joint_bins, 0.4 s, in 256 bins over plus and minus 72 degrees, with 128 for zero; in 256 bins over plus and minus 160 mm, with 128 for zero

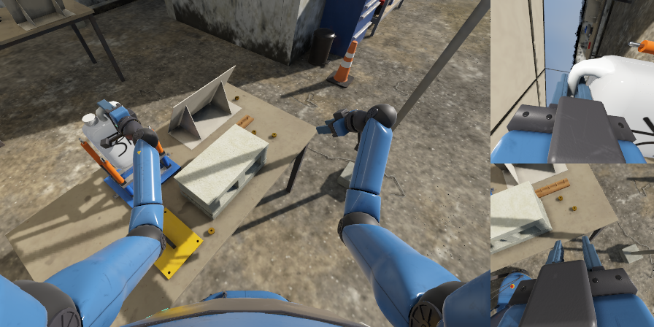R joints 18 31 88 32 -88 -50, 699 -292 318, 57 37 -74, 61 -79 7, 38. L joints 11 24 80 -78 -41 -20, 713 490 396, 62 78 5, 1 6 -100, 20. Torso joints 714. Base. Head 0 54. Camera 109 4 910, 58 0 -81, 0 -100 0

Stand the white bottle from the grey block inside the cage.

128 128 128 128 128 128 103 128 127 121 114 130 143 1 128 128 128 128 128 128
